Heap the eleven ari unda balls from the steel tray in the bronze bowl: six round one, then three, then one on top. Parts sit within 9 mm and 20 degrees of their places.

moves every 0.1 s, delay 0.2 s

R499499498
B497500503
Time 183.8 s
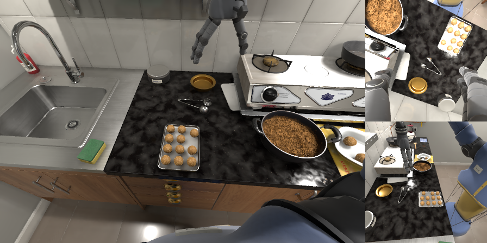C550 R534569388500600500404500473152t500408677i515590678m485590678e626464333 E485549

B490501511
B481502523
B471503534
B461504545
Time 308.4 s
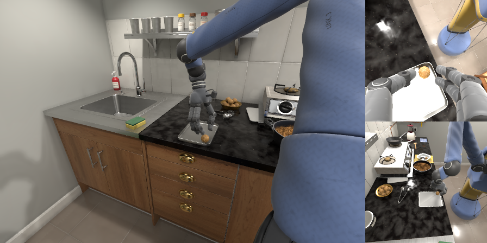C526 R525588410516593468425490435045t500465677i515533678m485533678e581461360 E457526

R501513500t500504500i500496500m500497500
R502526500t500505500i500494500m500496500
R503527500t500505500i500494500m500496500
R502516499t500505500i500494500m500496500
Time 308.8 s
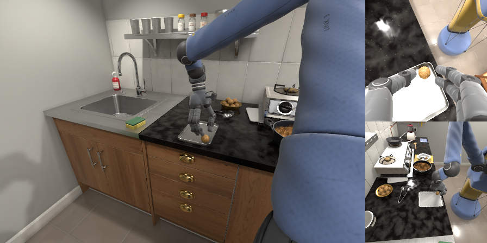C526 R525591411515593468425490435042t500467677i515531678m485531678e581462361 E457526

R500505498t500505500i500494500m500496500
Rt500505500i500494500m500496501
Rt500501500i500499500m500496501
R500499499m500495500
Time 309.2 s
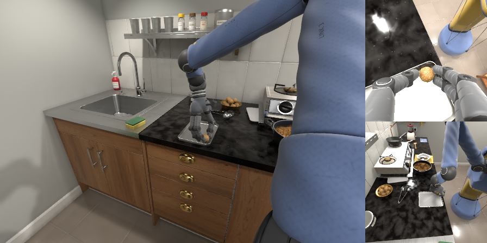C526 R526598411515593467425490435030t500473677i515524679m485526678e582466364 E457526

Rt500503499i500496499m500498499
Rt500507498i500494498m500497498
Rt500508498i500493498
R500497499i500494498
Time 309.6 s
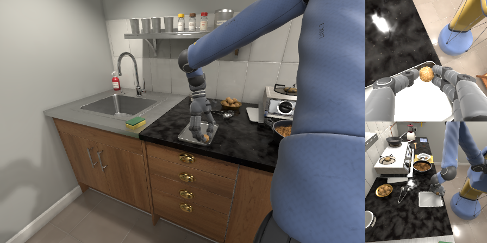C526 R526598411515593467425490435029t500473677i515523679m485525678e583466365 E457526

R500490499m500496499
R500481499501499500500
R501470500502492501500
R502463504503485502500i500494498
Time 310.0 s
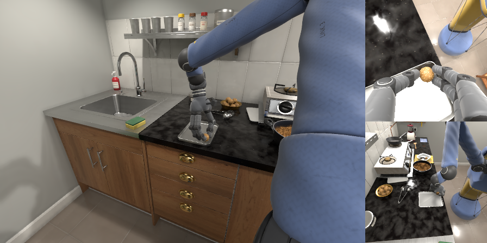C526 R526596411515593468425490435027t500474677i515523678m485525678e583466364 E457526

R506463513504481502500
R512467522504481502500t500508498i500493498m500495499
R518479531503481502500t500508497e492494497
R520488537503481502500e500505508
